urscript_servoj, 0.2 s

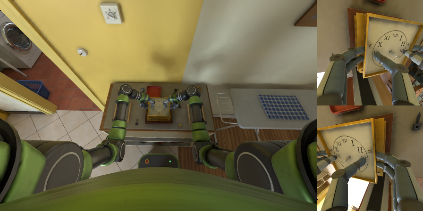R joints -1 6 89 59 -90 95, 504 -71 143, 1 33 -94, -2 -94 -33, 22, tips 0 -18 146, 12 21 147, -12 21 147. L joints -2 7 87 60 -92 94, 507 67 143, -1 -34 -94, -2 -94 34, 21, tips 0 18 146, 12 -21 147, -12 -21 147. Torso joints 818. Base. Head 0 63. Camera 96 0 953, 45 0 -89, 0 -100 0
servoj([-0.0205, 0.0963, 1.5571, 1.0348, -1.5710, 1.6617]) # right
rq_move(210) # right
set_thumb([0.000, -0.018, 0.146]) # right
set_index([0.012, 0.021, 0.147]) # right
set_middle([-0.012, 0.021, 0.147]) # right
servoj([-0.0279, 0.1243, 1.5207, 1.0434, -1.5988, 1.6406]) # left
rq_move(212) # left
set_thumb([0.000, 0.018, 0.146]) # left
set_index([0.012, -0.021, 0.147]) # left
set_middle([-0.012, -0.021, 0.147]) # left
set_torso([0.818])
set_base([0.000, 0.000, 0.0000])
set_head([0.0008, 1.0988])

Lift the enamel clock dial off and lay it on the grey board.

servoj([-0.0248, 0.0974, 1.5535, 1.0402, -1.5668, 1.6623]) # right
rq_move(241) # right
set_index([0.012, 0.013, 0.146]) # right
set_middle([-0.012, 0.013, 0.146]) # right
servoj([-0.0338, 0.1241, 1.5191, 1.0486, -1.5937, 1.6414]) # left
rq_move(241) # left
set_index([0.012, -0.013, 0.146]) # left
set_middle([-0.012, -0.013, 0.146]) # left
set_base([0.000, 0.000, 0.0002])
